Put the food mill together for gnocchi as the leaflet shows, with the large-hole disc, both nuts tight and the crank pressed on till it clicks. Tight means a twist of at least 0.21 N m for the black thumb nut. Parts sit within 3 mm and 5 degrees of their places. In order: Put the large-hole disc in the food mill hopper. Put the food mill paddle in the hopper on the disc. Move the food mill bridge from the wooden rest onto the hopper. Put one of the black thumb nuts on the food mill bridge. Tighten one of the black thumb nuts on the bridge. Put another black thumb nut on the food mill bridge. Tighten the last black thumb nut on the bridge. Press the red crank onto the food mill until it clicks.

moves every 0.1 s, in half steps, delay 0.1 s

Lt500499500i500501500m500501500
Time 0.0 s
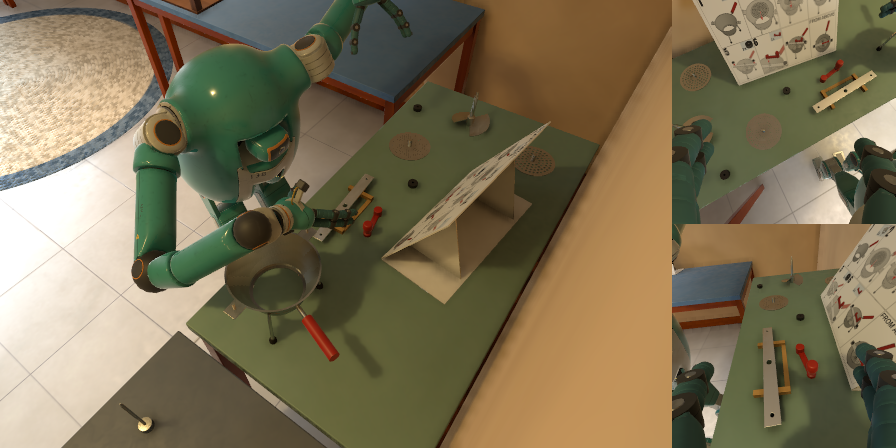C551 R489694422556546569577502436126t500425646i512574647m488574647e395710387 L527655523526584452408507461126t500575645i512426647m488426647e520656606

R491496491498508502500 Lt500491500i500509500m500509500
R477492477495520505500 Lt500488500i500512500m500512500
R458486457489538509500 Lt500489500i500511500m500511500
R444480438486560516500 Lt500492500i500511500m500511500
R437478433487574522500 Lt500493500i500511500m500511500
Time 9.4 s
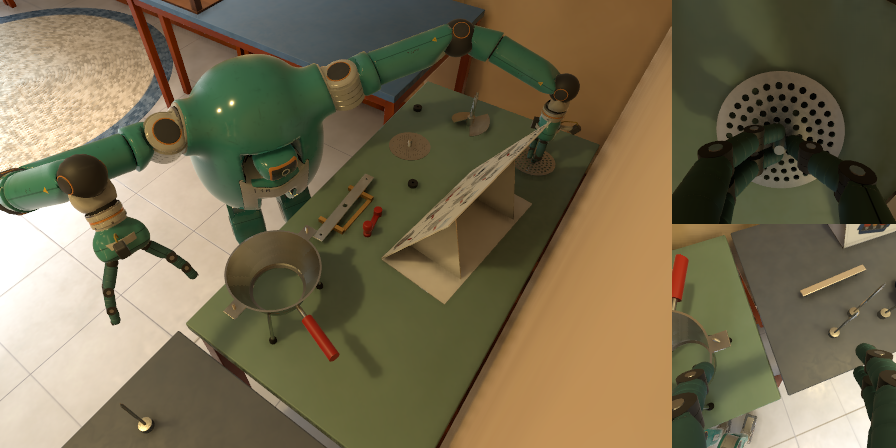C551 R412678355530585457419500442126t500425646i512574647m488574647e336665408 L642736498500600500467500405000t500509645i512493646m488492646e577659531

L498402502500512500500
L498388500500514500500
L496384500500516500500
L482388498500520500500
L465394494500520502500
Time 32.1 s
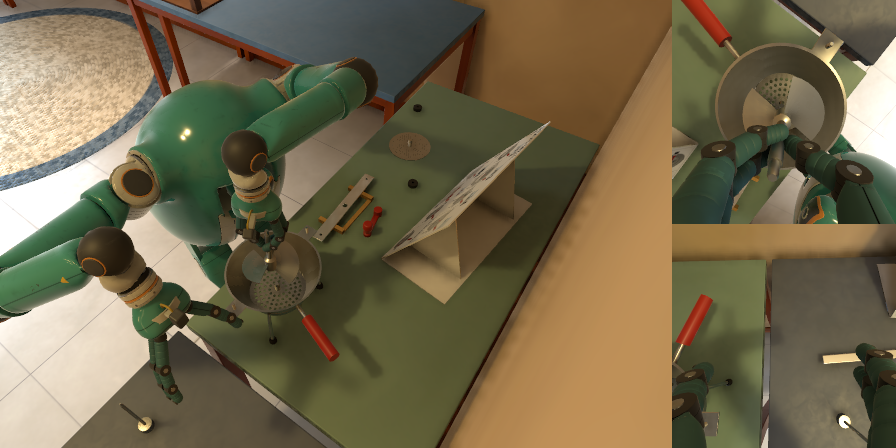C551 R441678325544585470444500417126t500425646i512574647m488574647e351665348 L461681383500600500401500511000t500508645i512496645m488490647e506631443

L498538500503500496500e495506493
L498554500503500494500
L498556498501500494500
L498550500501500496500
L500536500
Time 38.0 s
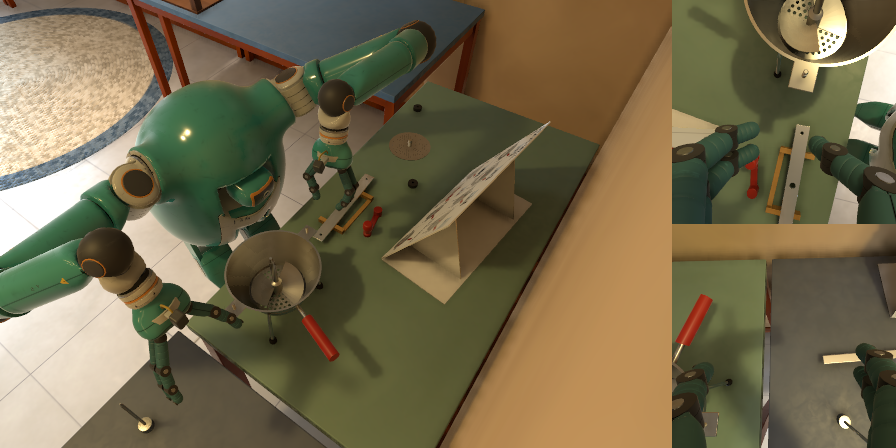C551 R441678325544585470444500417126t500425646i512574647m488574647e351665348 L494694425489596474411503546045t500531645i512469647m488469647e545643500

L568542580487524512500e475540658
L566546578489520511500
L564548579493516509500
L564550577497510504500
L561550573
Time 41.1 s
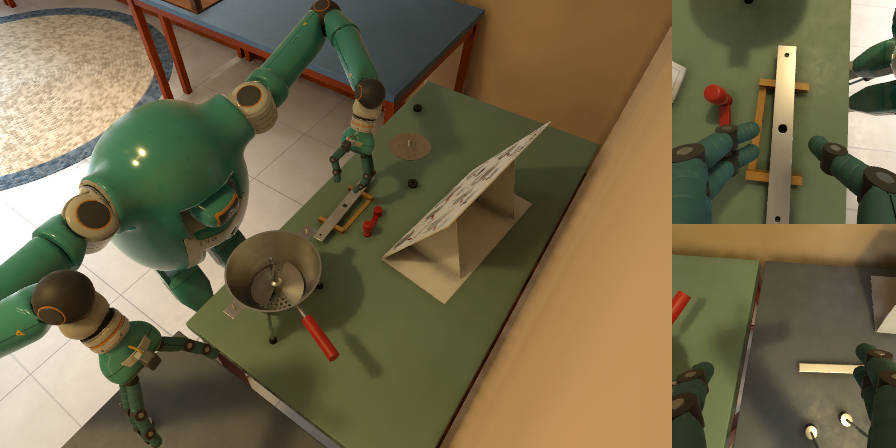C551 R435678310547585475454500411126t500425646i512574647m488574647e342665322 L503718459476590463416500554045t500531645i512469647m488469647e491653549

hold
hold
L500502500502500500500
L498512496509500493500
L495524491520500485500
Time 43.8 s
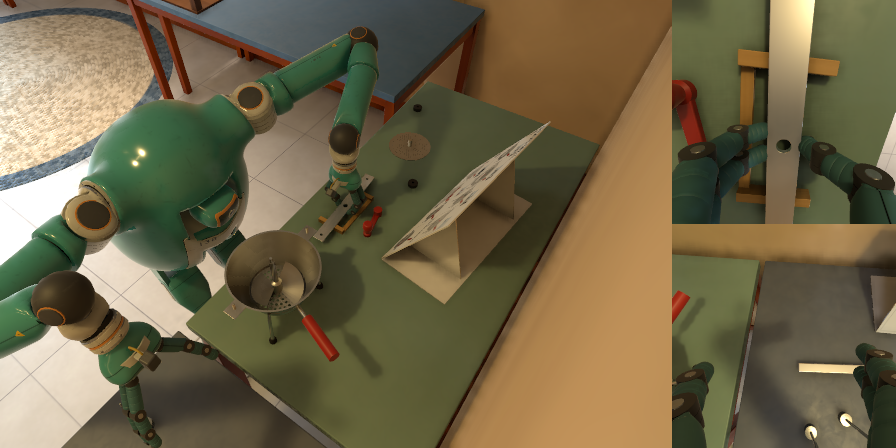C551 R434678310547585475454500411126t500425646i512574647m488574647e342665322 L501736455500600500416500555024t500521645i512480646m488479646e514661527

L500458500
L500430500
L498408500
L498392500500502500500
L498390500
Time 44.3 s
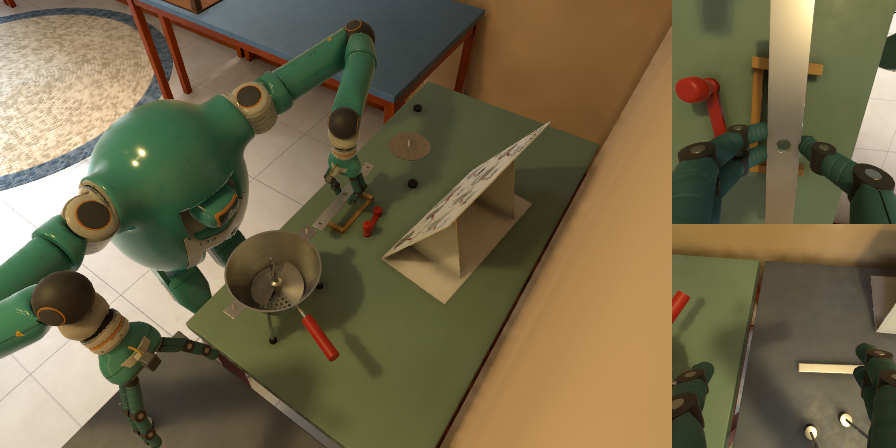C551 R434678310547585475454500411126t500425646i512574647m488574647e342665322 L501725455500600500416500555024t500521645i512480646m488479646e511657529

L496390497e497474490
L492390487500502502500e505472475
L482396468e518472449
L472410451502502500500
L461432430502502500500
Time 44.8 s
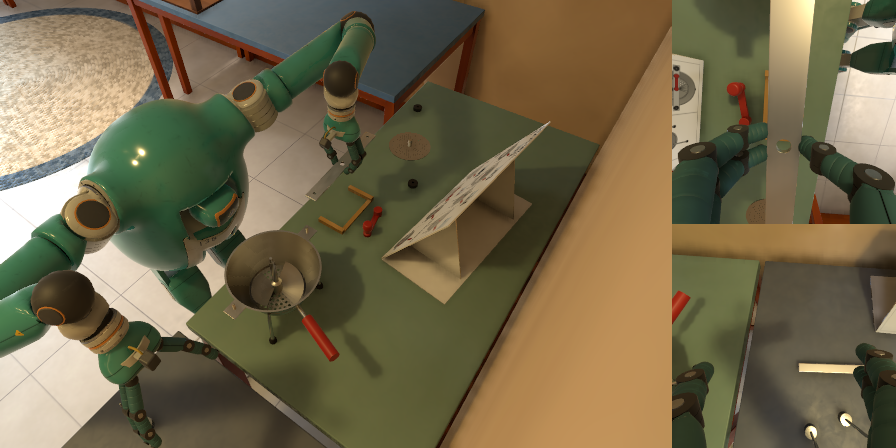C551 R434678310547585475454500411126t500425646i512574647m488574647e342665322 L499693451500600499417500556024t500521645i512480646m488479646e511650524

L453452415500502500500
L448474406500502500500e518470383
L446490402e508472384
L446500402500502500500
L446506402
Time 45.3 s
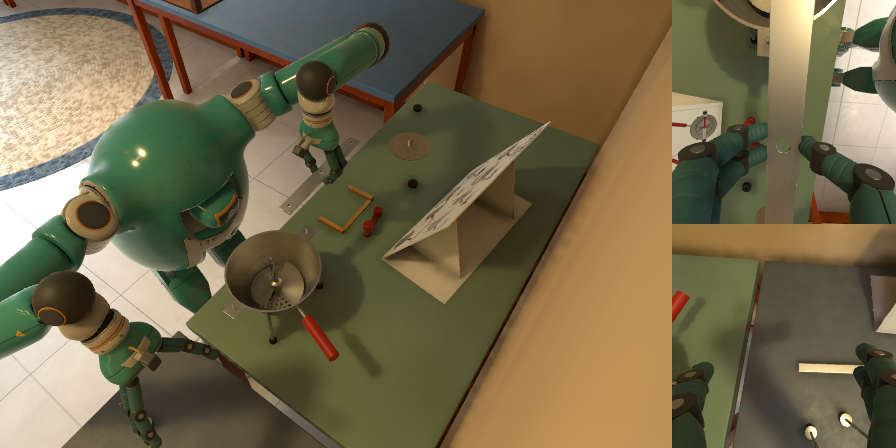C551 R434678310546585475454500411126t500425646i512574647m488574647e343666322 L487681429500600500418500557024t500521645i512480646m488479646e517642494

L446510402498502502500
L446514404e477492396
L446518404498502500500e469492399
L446520406e464496404
L449522410
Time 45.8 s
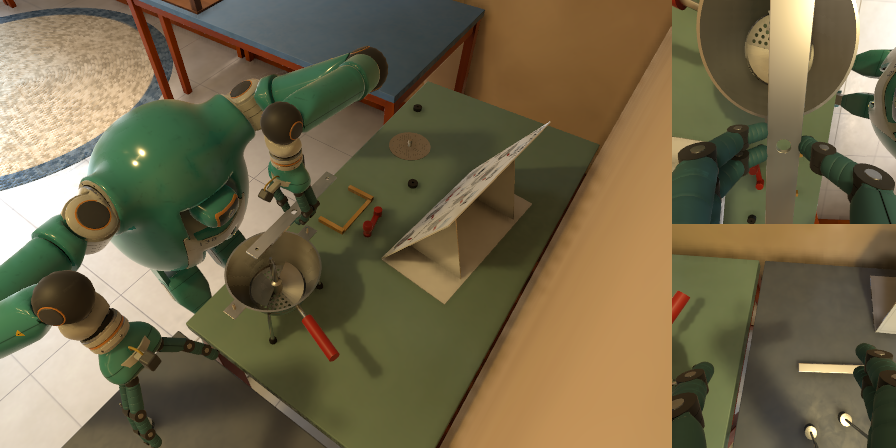C551 R434678310547585475454500411126t500425646i512574647m488574647e342665322 L474684405500600501419500559024t500521645i512480646m488479646e513640464

L456522421
L469518441498502500500
L479512462
L492506481
hold
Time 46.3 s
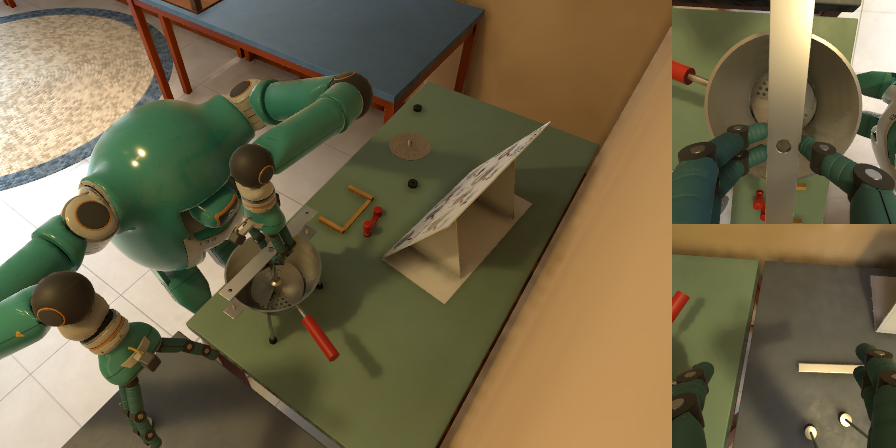C551 R434678310547585475454500411126t500425646i512574647m488574647e342665322 L462690384500600500420500560024t500521645i512480646m488479646e504641445

hold
hold
hold
L500500500
L498504500
L498508500
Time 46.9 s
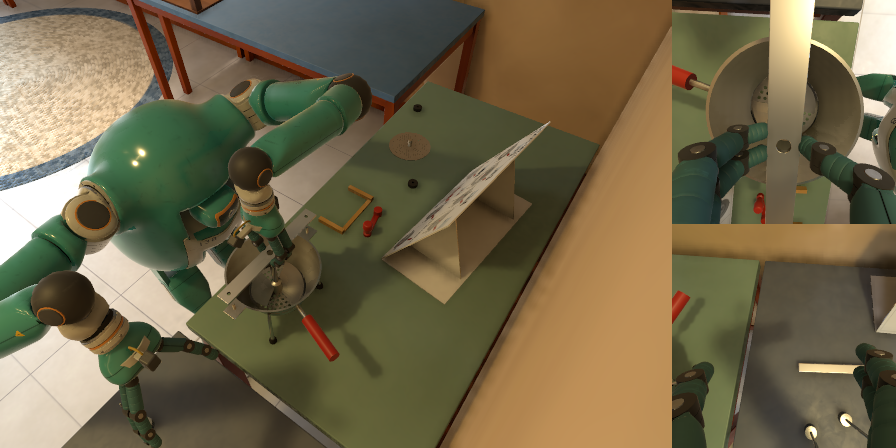C551 R434678310547585475454500411126t500425646i512574647m488574647e342665322 L462690383500600500420501560024t500521645i512480646m488479646e504641445

L500512500500498498500
L500512500
L498512500
L500510500
L500510500
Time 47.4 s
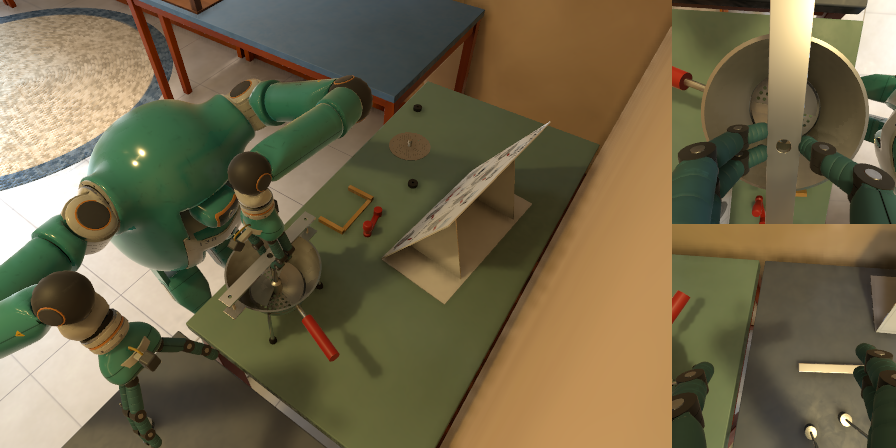C551 R434678310547585475454500411126t500425646i512574647m488574647e342665322 L462693384501600500419501559024t500521645i512480646m488479646e504643444

L500510500
L500510500
L500510500
L500510500
L500508500
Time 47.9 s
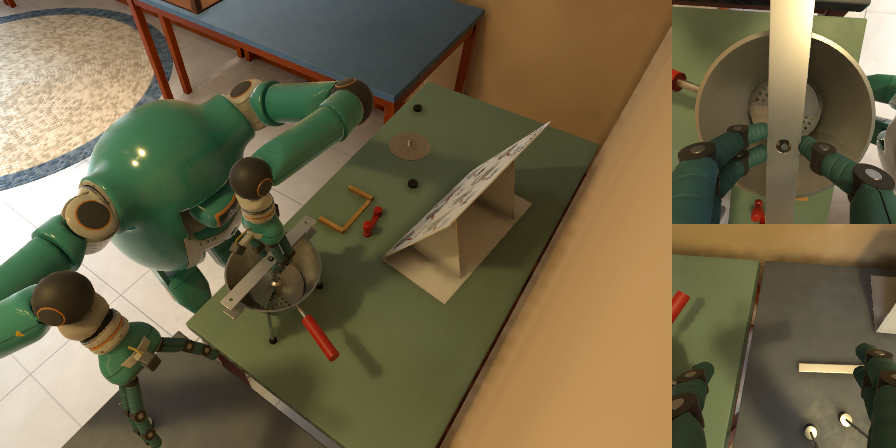C551 R434678310547585475454500411126t500425646i512574647m488574647e342665322 L462696384501600499419501559024t500521645i512480646m488479646e505644444

L500506500
L500504500
L500504500
L500504500
L500504500
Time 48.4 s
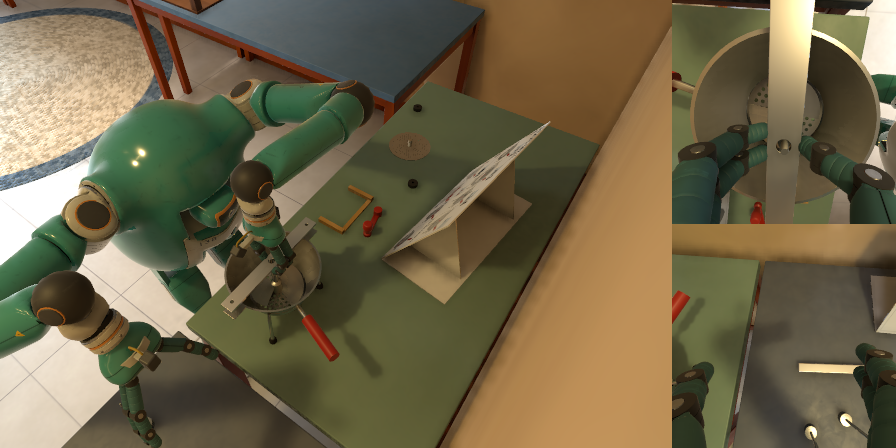C551 R434678310547585475454500411126t500425646i512574647m488574647e342665322 L462698384501600500419501559024t500521645i512480646m488479646e505645444

L500504500
L500504500
L500504500
L500504498
L500504500
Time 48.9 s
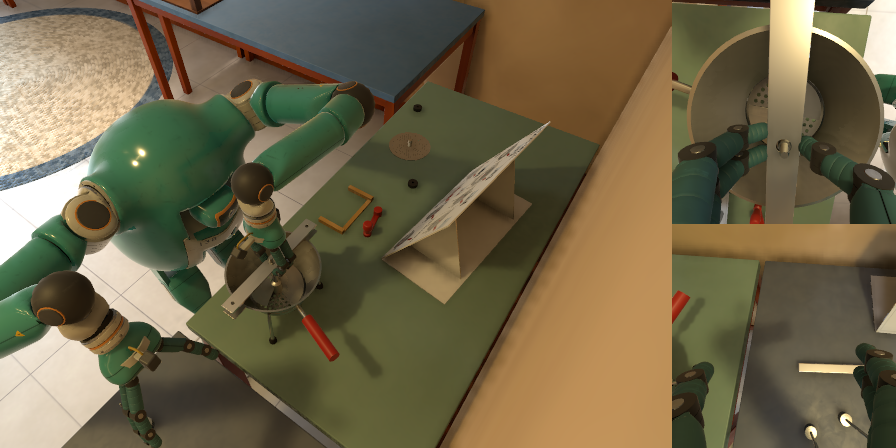C551 R434678310547585475454500411126t500425646i512574647m488574647e342665322 L462699384501600499419501559024t500521645i512480646m488479646e506646444

L500506500
L500508500
L500510500
L500510500e498494500
L500510500e498494502
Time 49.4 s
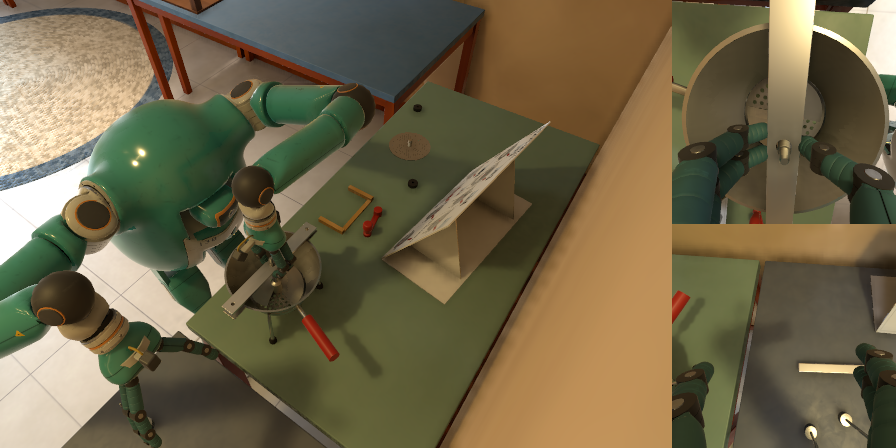C551 R434678310547585475454500411126t500425646i512574647m488574647e342665322 L461701383501600499419501559024t500521645i512480646m488480646e506647444

L500510500e500506496
L500510500e502504500
L500510500e500502498
Le500502498
hold
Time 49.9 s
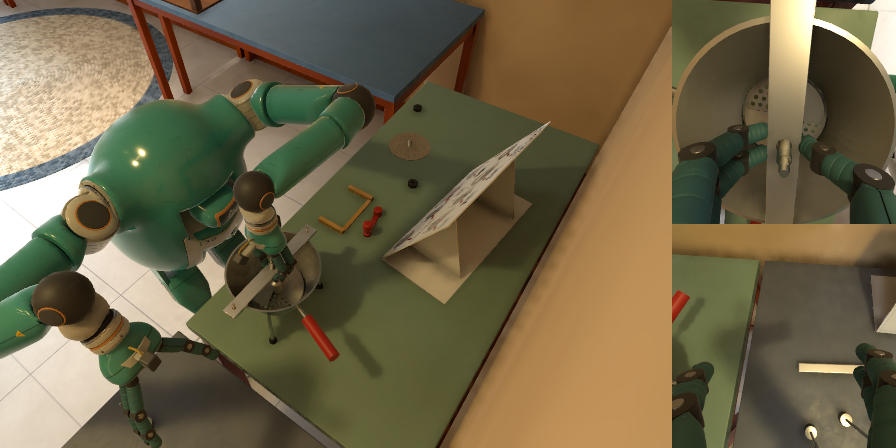C551 R434678310546585475454500411126t500425646i512574647m488574647e343666322 L461704384501600500419501559024t500521645i512480646m488480646e506647444

hold
hold
Lt500485495i500513496m500513496
Lt500495499i500504499m500504499
Lt500501500i500499500m500499500
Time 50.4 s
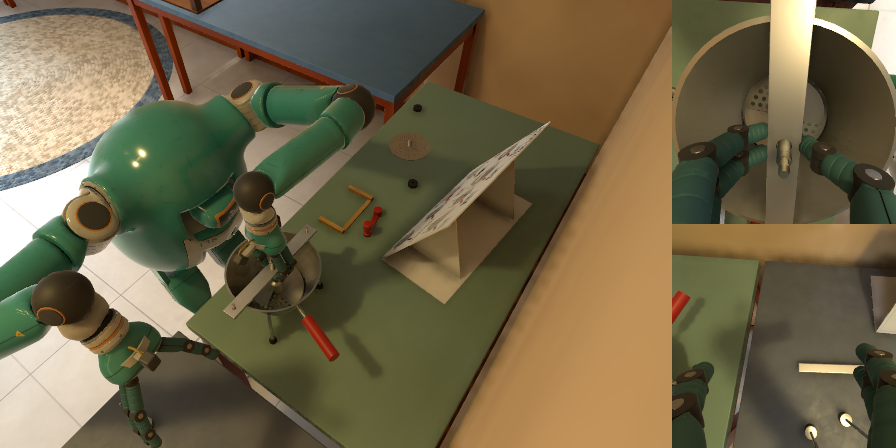C551 R434678310547585475454500411126t500425646i512574647m488574647e343666322 L461704383501600500419501559025t500521645i512480646m488480646e506647444

Lt500502500i500498500m500498500
Lt500503500i500497500m500497500
Lt500503500i500496500m500496500
Lt500505500i500494500m500495500
hold
Lm500497500
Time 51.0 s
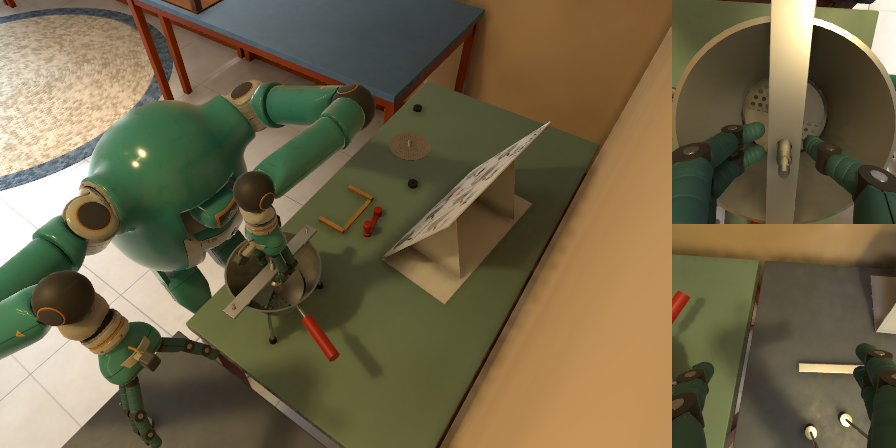C551 R434678310547585475454500411126t500425646i512574647m488574647e343666322 L461704383501600500419501559035t500526645i512474647m488475647e506647444

hold
Lt500501500
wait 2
L500482500
L502460504
L514440516500496500500
L532434534498492500500
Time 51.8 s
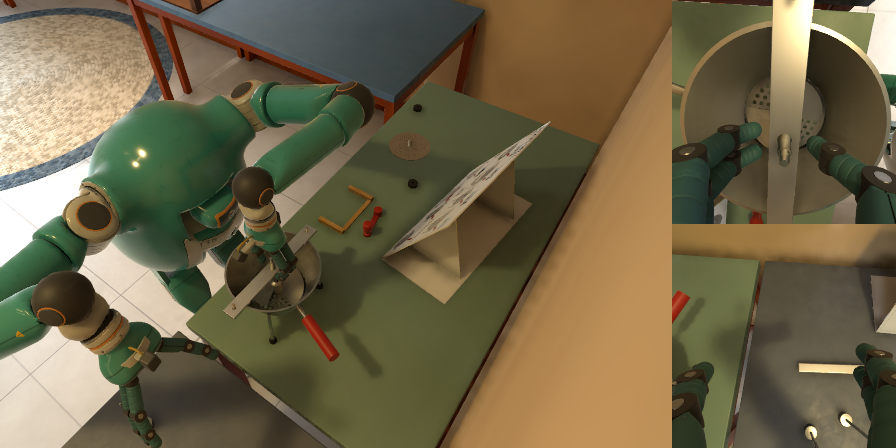C551 R434678310547585475454500411126t500425646i512574647m488574647e343666322 L462700384501600500419501559041t500530645i512471647m488472647e506645444

L553450556494482503500
L568472574491472507500
L575484581489466507500e550502625
L575486583487462506500e539504632
L575488583485458506500e528508642
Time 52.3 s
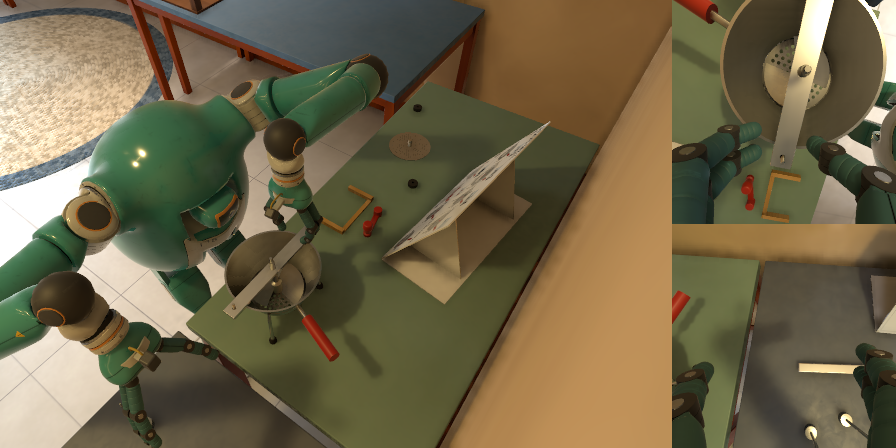C551 R435678310547585475454500411126t500425646i512574647m488574647e342666322 L476689399498600493409501542041t500530645i512471647m488472647e515642467

L575492583485456506500e513512641
L575494581482454504500
L575502583482454502500
L573510582482454500500
L573518582482452498500
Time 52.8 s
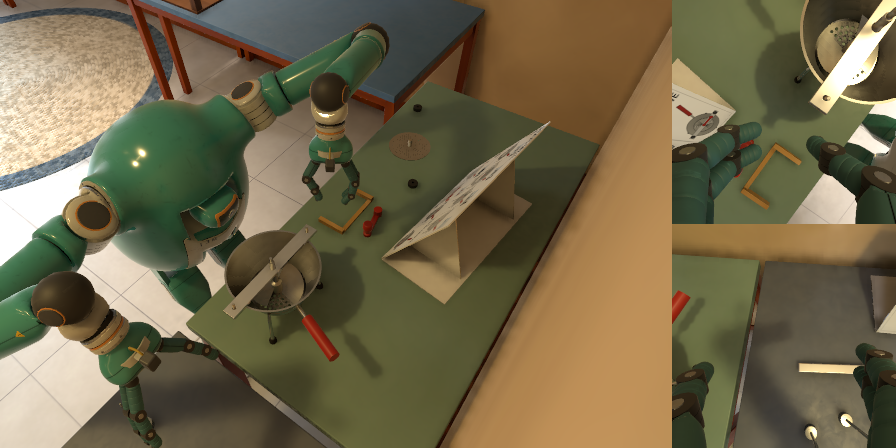C551 R434678310547585475454500411126t500425646i512574647m488574647e342666322 L496687421500597476400501503041t500530645i512471647m488472647e517646505

L572526580481454496500
L570532578483456496500
L568540576485458494500
L566544575485460494500
L565550573487464494500
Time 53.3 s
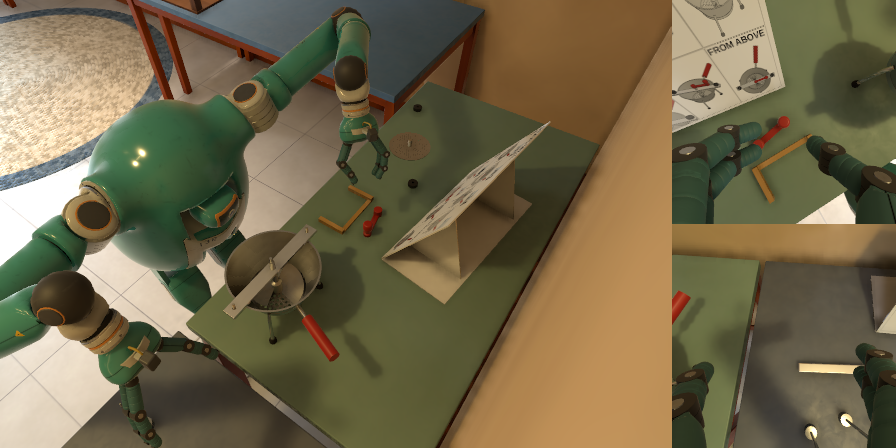C551 R434678310547585475454500411126t500425646i512574647m488574647e342666322 L515694442516591463408500462041t500530645i512471647m488472647e503652538

L565554571489468493500e433508561
L563558569493478495500e443508547
L563558569496488497500e450504536
L563560569e463502525
L563558569500498498500
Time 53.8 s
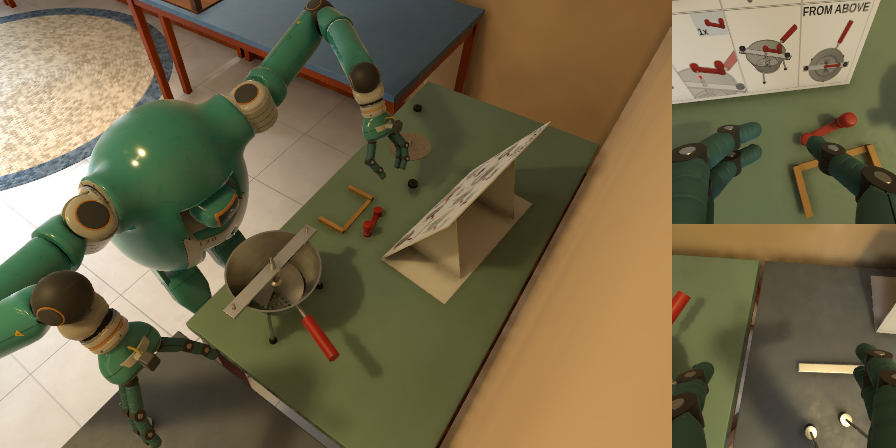C551 R434678310547585475454500411126t500425646i512574647m488574647e342665322 L531707459529587460419499441041t500530645i512471647m488472647e486654553

L560554563
L553548556
L540536543
L526524527
L512512513
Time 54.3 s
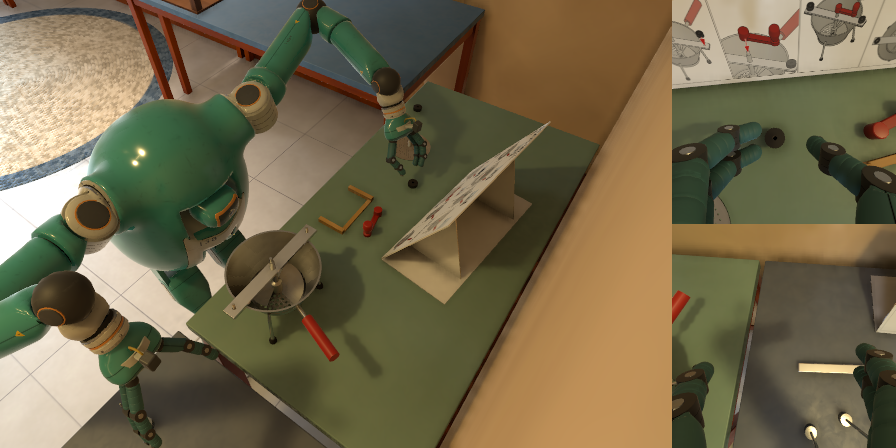C551 R434678310547585475454500411126t500425646i512574647m488574647e342665322 L547722477530587460420500440041t500530645i512471647m488472647e482654556

hold
hold
hold
L502504498509500505500
L501510494518500512500
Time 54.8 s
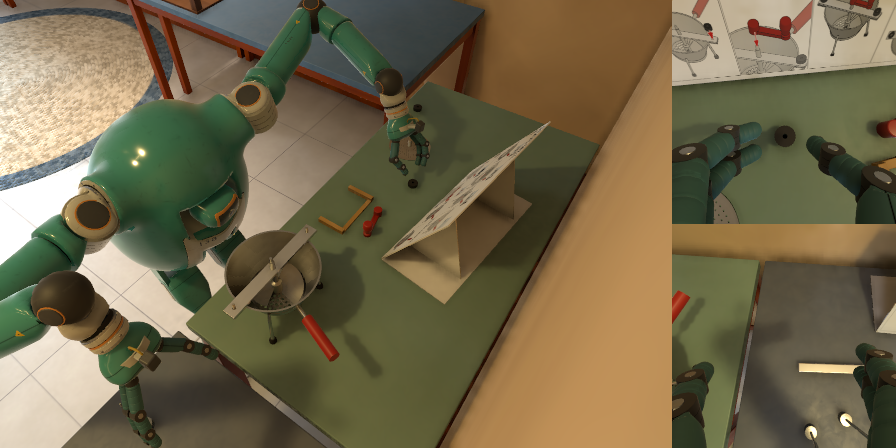C551 R434678310547585475454500411126t500425646i512574647m488574647e342665322 L548724478530587461420500440041t500530645i512471647m488472647e482654555

L505516489527500521500
L506522487533500526500
L506526485538500530500
L506530485538500530500
L505532489531500522500
